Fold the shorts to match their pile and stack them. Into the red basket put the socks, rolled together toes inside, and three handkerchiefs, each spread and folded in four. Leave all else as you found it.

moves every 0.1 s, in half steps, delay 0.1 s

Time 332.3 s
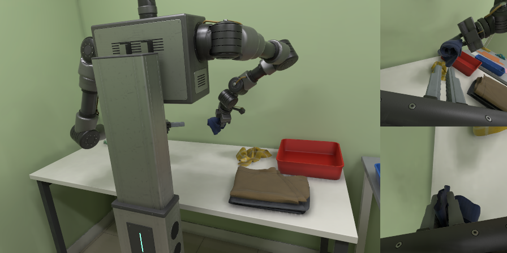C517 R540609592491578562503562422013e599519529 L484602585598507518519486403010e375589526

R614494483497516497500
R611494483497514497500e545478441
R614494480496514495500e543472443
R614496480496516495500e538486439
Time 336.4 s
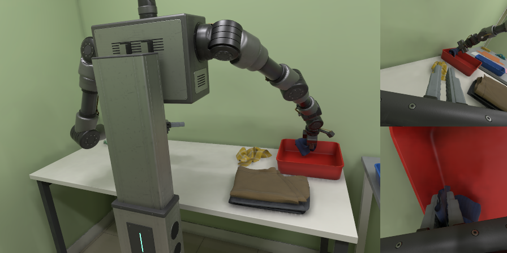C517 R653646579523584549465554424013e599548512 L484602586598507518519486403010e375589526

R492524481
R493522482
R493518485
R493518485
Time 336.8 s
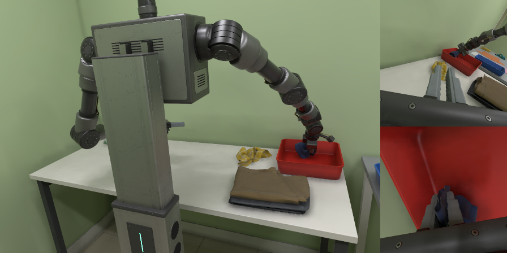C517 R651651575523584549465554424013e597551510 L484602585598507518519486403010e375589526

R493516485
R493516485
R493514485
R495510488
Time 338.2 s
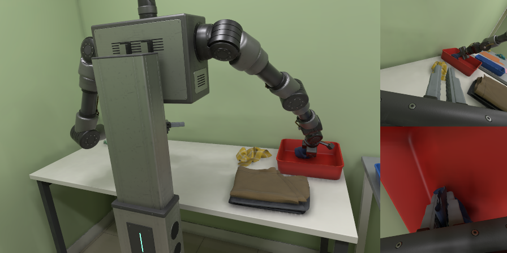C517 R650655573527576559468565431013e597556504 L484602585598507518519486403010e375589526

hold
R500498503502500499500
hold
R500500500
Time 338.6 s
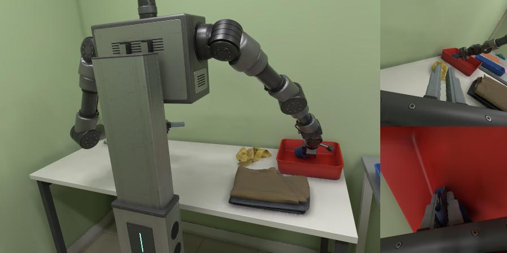C517 R650654574529572563470569434013e595559502 L484602586598507518519486403010e375589526

hold
R500498500500500500510
R500496500500500500509
hold
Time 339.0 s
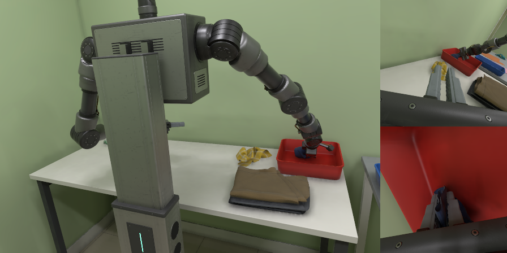C517 R650654574529572563470569434015e595559502 L484602585598507518519486403010e375589526

hold
hold
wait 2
R499490498500500500520
R497482497
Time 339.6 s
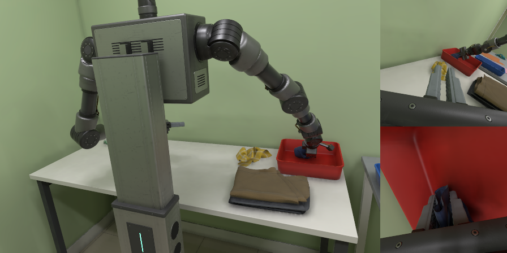C517 R651654574529572563470569434022e596558502 L484602586598507518519486403010e375589526

hold
hold
hold
hold
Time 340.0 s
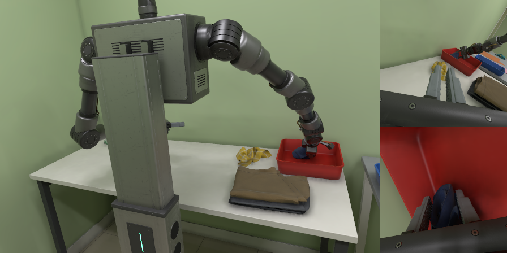C517 R650652573529572563470569434042e600554500 L484602585598507518519486403010e375589526

hold
hold
hold
R495488491494500502527e526466499
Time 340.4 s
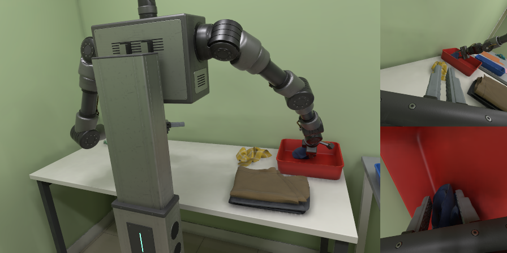C517 R650652573529572563470569434042e600554500 L484602586598507518519486403010e375589526

R492476481487500506500
R487470466479500510500
R481476459478500511500
R481472459482500510500
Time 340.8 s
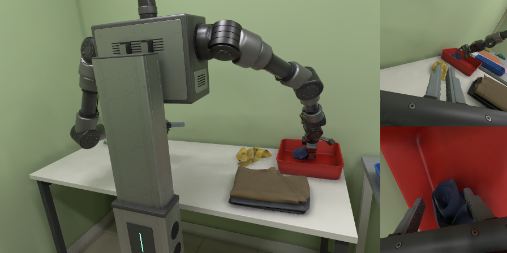C517 R648648569526579556467561428069e607545499 L484602586598507518519486403010e375589526

R483468464485500507500
R484464469487500506500
R485464473487498506500
R488460479491498505500
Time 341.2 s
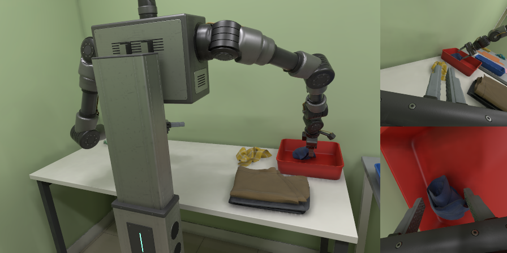C517 R645641562522586547464551422069e615531493 L484602586598507518519486403010e375589526

R491452486493500504500
R494450492495500504500
R493450495495500504500
R492450494494500502500
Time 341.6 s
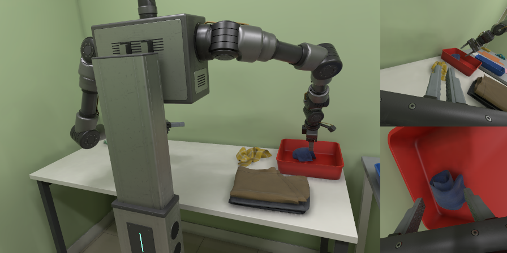C517 R643633560520588544463548420069e618525490 L484602585598507518519486403010e375589526

R492452496494500502500
R495468497
R499486498
hold
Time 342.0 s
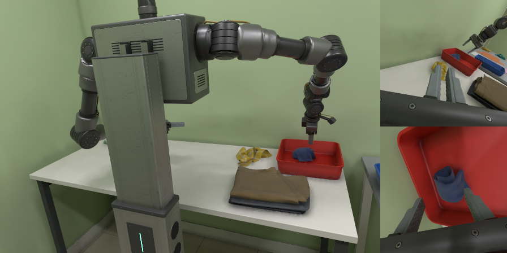C517 R642625559519589541463545419069e620518486 L484602586598507518519486403010e375589526

hold
hold
hold
R462500508494500502481e498492523
R426500518488500505500
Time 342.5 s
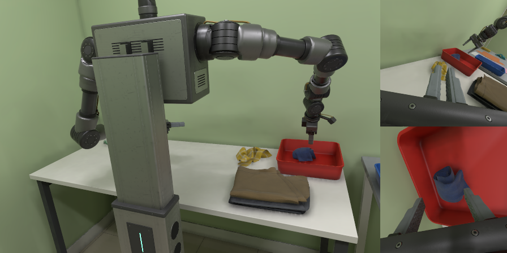C517 R642625559519589541463545419069e620518486 L484602586598507518519486403010e375589526

R403498524487500506500
R400500524485500507500
R403500521485500507500
R401500523485500507500e480496564
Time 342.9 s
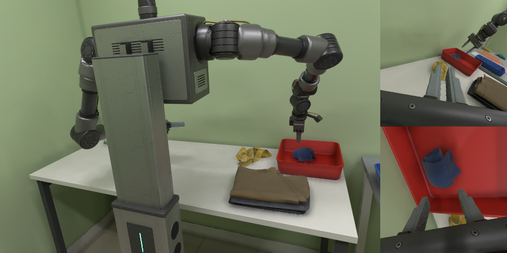C517 R626625562515593534461537416050e619517493 L484602586598507518519486403010e375589526

R402500520485500507500
R403500521485500507500
R403502521482500507500
R401500523485500507500
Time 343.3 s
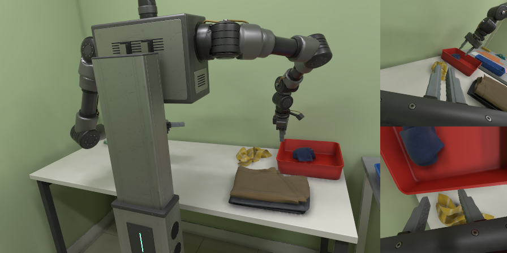C517 R604625567510597523459525412050e613517509 L484602586598507518519486403010e375589526

R403500521485500507500
R410500518485500507500e460502567
R439500512
hold
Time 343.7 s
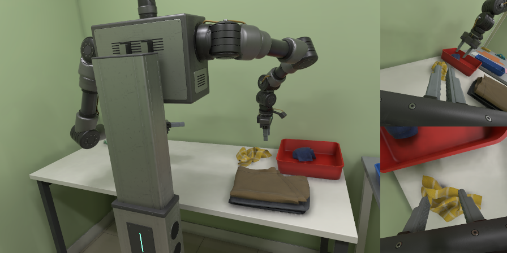C517 R586625571506599513459515410050e606518521 L484602586598507518519486403010e375589526

hold
R502498499
hold
R489512496498506501492
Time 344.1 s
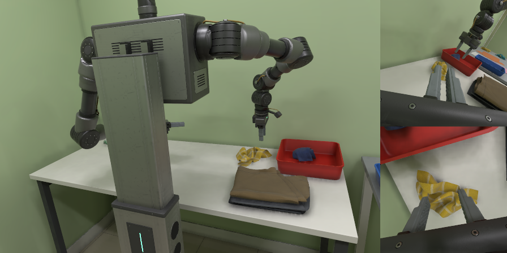C517 R585625571506599513458514410050e606518521 L484602585598507518519486403010e375589526

R467534489495516504500
R449554483491524505500
R444560479491528505500
R445560478492530506500
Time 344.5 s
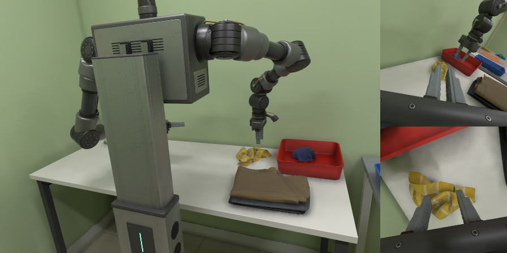C517 R578632569505600508448509415042e601525524 L484602586598507518519486403010e375589526

R444560477492530506500
R442560478492528506500
R442560478492528506500
R455546483494522505500
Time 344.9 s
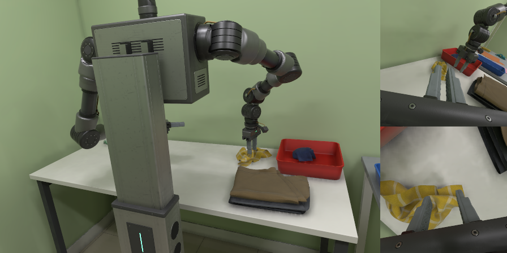C517 R567644565501600502432503427042e595536526 L484602585598507518519486403010e375589526

R475524489497512503500
R493506498
hold
hold
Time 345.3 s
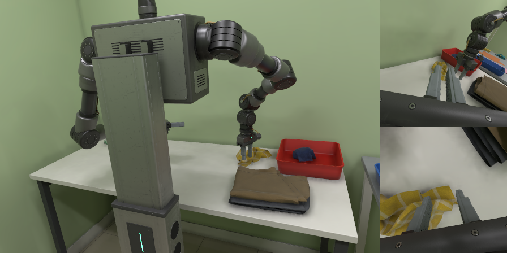C517 R562648563500600500426500433042e593539527 L484602586598507518519486403010e375589526

R500512503498492501495
R497526505498482501500e482508515
R495536507498478501500
R495534507498478501500
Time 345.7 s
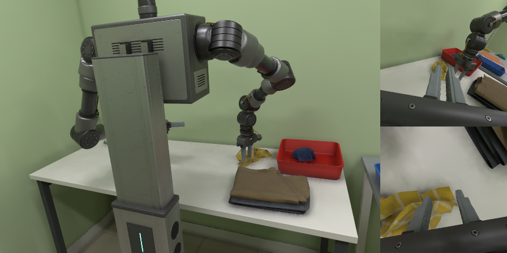C517 R562652563499600499432499427037e590541529 L484602585598507518519486403010e375589526

R497530503498486501500
R500524500
R500520500
R500518500
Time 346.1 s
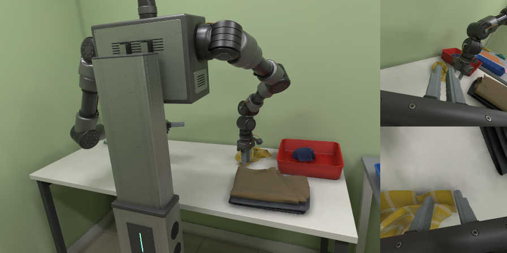C517 R562657564499600498437498422037e587544530 L484602586598507518519486403010e375589526

R499512498
hold
hold
hold
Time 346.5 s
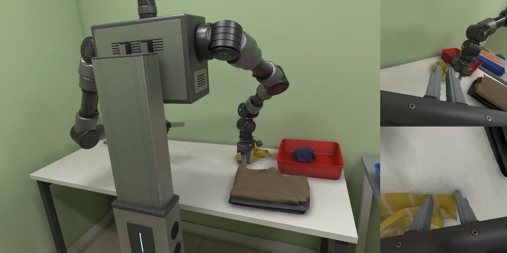C517 R562659564499600499437498422037e586545530 L484602585598507518519486403010e375589526

R505504503500500500490
R506502508500500500490
R506502508498500501490
hold
hold
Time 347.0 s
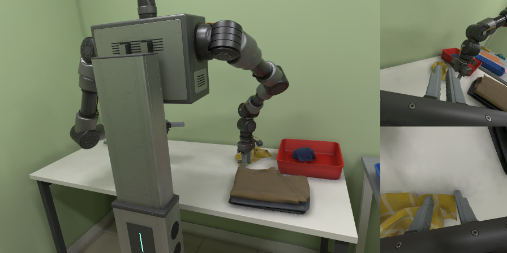C517 R562659565499600499438498422037e586545530 L484602585598507518519486403010e375589526

hold
R502504499499500498497
hold
hold
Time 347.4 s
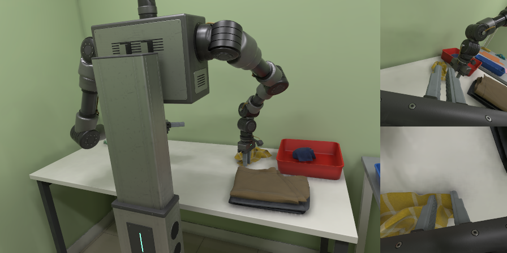C517 R563659566499600499438498422025e586545530 L484602585598507518519486403010e375589526

hold
R504502502500500500490
R508502506
R505502506498500501497
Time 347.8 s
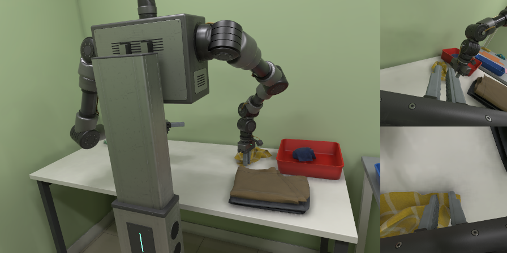C517 R563659566499600499438499422015e586545530 L484602585598507518519486403010e375589526

R503502503
hold
hold
R504502505500500500494
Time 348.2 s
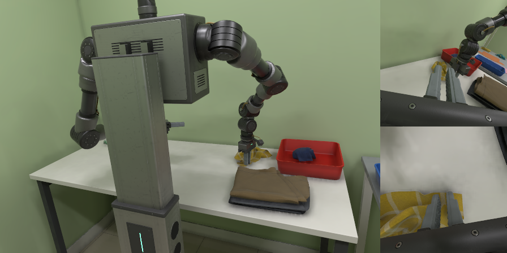C517 R563659566499600498438498422012e585545531 L484602585598507518519486403010e375589526

R506502508500500500494
R505500506
hold
R501500502500500500495
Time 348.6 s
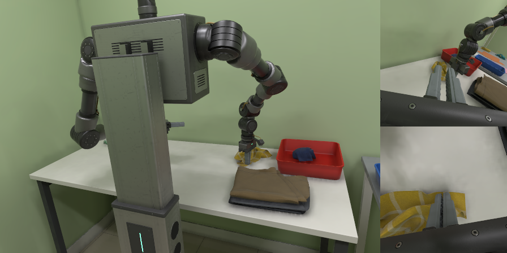C517 R564659567499600499438498422002e585545531 L484602585598507518519486403010e375589526

R500500500
hold
hold
R499494498502500499500
R497486497503500497500
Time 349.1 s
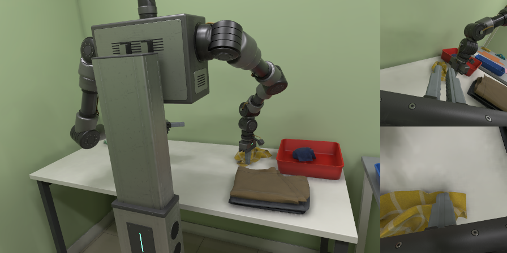C517 R564659567499600499438498422000e585545531 L484602586598507518519486403010e375589526

hold
hold
hold
hold
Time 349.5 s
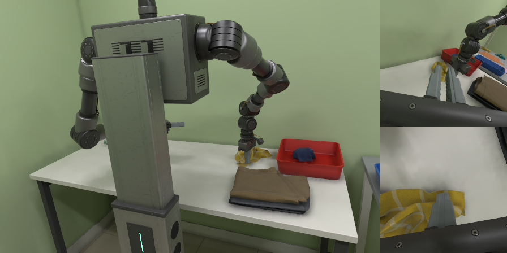C517 R564657567500600500438500422000e587543530 L484602586598507518519486403010e375589526

R495498494500500500531
R490498488
R491500489
R496504495
R499510498
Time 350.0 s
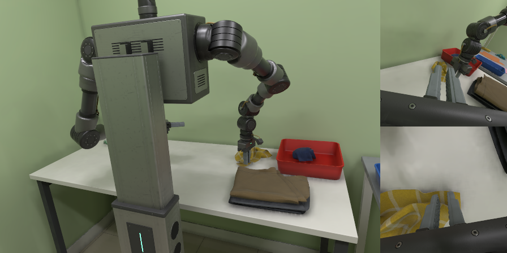C517 R563657565500600500438500422029e587544530 L484602585598507518519486403010e375589526

R500516500
R500514500
hold
hold
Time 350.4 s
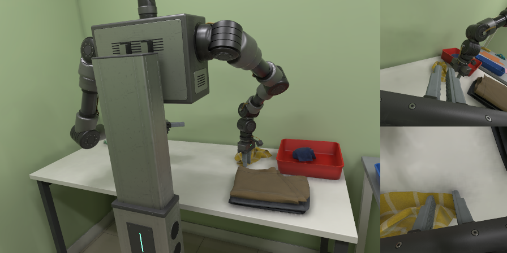C517 R563659565500600500438500422031e586545529 L484602585598507518519486403010e375589526

hold
R500504500500500500490
R500504500500500500490
R500504500500500500490
R500504497498500501494
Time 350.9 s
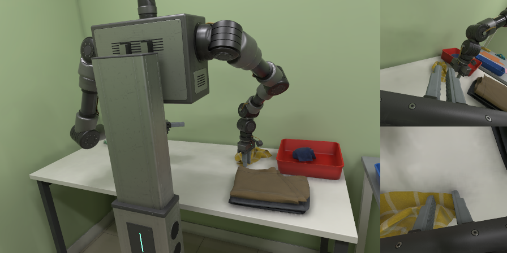C517 R563659566500600501438501422021e586545529 L484602585598507518519486403010e375589526

hold
hold
hold
hold
R502504499499500498491
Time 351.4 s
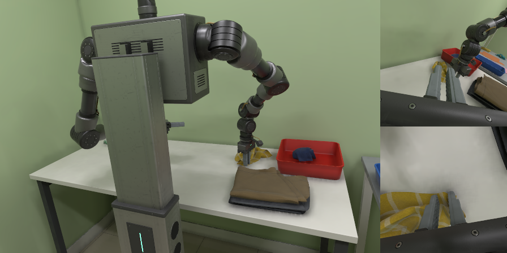C517 R563659566500600501438500422017e586545529 L484602585598507518519486403010e375589526

hold
R499504498
hold
hold
hold
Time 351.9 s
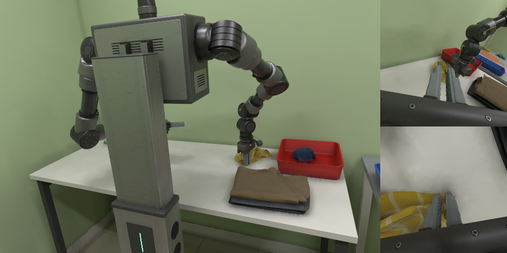C517 R563659565501600500437501422009e586545530 L484602585598507518519486403010e375589526

R500502500498500501495
R500502500498500501495
R500502500500500500495
hold
hold
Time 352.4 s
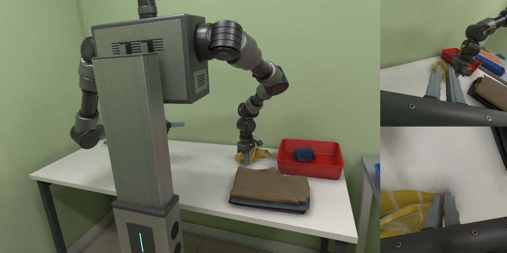C517 R563659566500600500437500422006e586545530 L484602585598507518519486403010e375589526

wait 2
R500490500 L501502502501502502540
R501476502 L501504502500502503540
R503468503e515474503 L500504503500504503540
R503468503e514474504 L500504503501504504535
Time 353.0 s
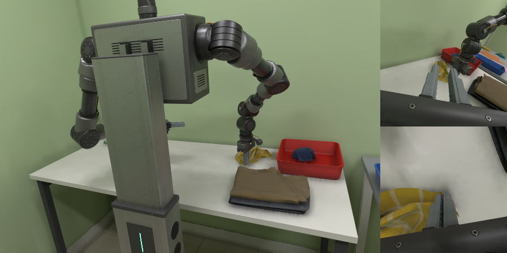C517 R563657566501600500437500422002e587544530 L484602586598508517518487403025e375589527

R502466506e512472505 L500504503
R500462506 L500504503501504504500
R492444509504496499500 L500508503502506506500
R482426513510494497500 L501510507504508507500
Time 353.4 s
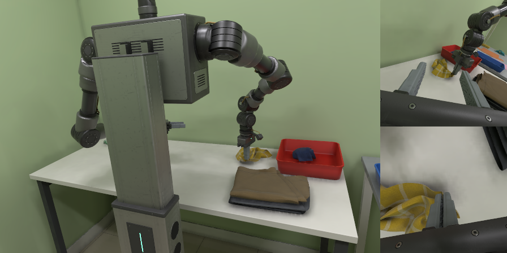C517 R563650567500600500437500422002e590538530 L484603586598510515516487402060e374588529

R474414519515492496500 L502512506502508509500
R473414518515492496500 L501512507502508509500
R473412518515492496500e515446508 L500512506503508510500
R474412516515492496500e510444512 L499512508503508510500
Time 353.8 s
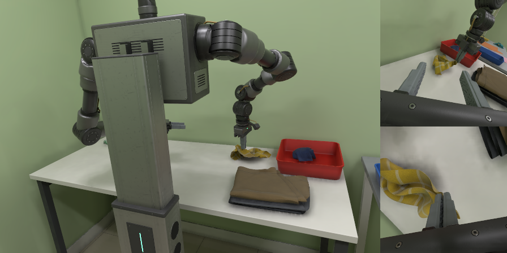C517 R559635570503600509441509419002e595530530 L484606587598515510512490401060e374587535

R474412519513494497500 L501512507503508510500
R473414518513494497500 L501514507502508509500
R470410514516492497500 L500512506502510509500
R466406510520490496500 L501512507505510509500
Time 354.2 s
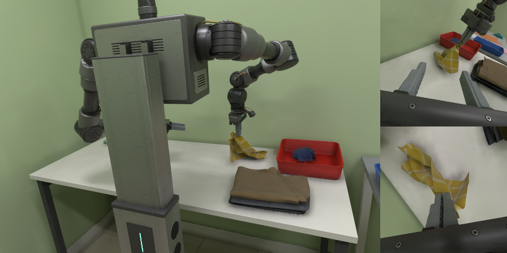C517 R553615574505598520446519418002e597517533 L484609589597522504506493400060e374586542

R465404508520492496500 L502512506505510509500
R465406508520492496500e491440518 L502512506505510509500
R465406508520492496500e487434522 L500512506503510510500
R465406508522492498500e485432520 L499512508503510510500
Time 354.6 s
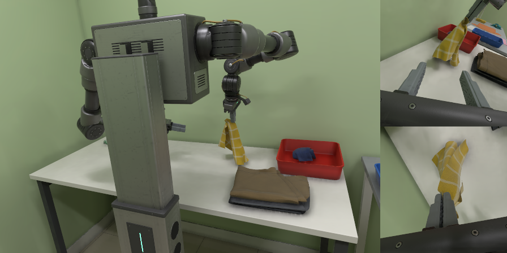C517 R547598575505594532451531419002e596508535 L485611590596527499500496400060e375585547

R462406508522492498500e474420525 L501514507503510510500
R462404508522492498500e465406527 L501512507505512509500
R464404507520492496500e454388526 L501512507505512509500
R467410507519492497500e452390517 L500510506505510509500
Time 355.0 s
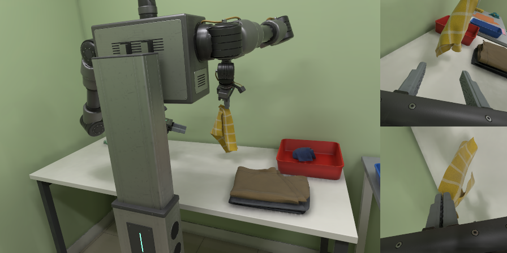C517 R540579577505588547456544422002e592492539 L485613592594534493493498400060e376583553

R478440505 L500508503
R491476502504498499500
hold
hold
